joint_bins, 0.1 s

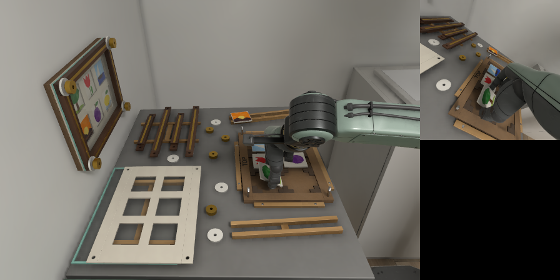R joints 5 4 91 -38 -90 88, 510 -167 823, 6 -2 -100, -7 -100 1, 35, tips 20 19 149, 19 94 150, 8 52 81, -14 50 72. Torso joints 747. Base. Camera 644 369 1306, 1 -81 -58, -100 1 -4

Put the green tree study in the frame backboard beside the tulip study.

128 128 127 128 129 129 45 128 128 128 128 128 128 128 128 128 128 128 128 128 128 128 128
